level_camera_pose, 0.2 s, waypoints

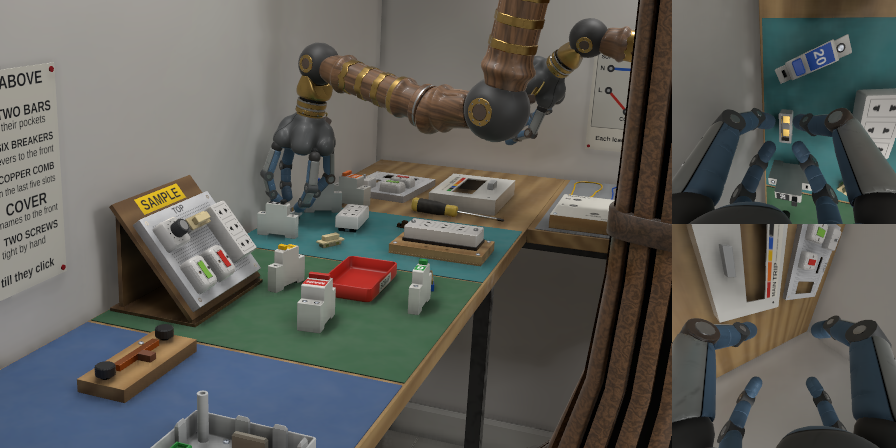R 398 341 2108, -49 69 53, -21 -69 70, 109, tips 0 -64 179, 64 0 179, 0 65 179, -64 0 179. L -75 476 1820, -17 98 6, 89 13 43, 43, tips 0 31 179, 31 0 179, 0 -31 179, -31 0 179. Camera 526, 1 28 96, 100 -3 0
R600585777451569553479431570109t500500500i500500500m500500500r500500500 L481619705483598506589513543043t500500500i500500500m500500500r500500500

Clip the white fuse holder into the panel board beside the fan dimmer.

Rt500499500i501500501m500500501r499500501 L481622705483598506589513543044t500501500i499500500m500499500r499500500
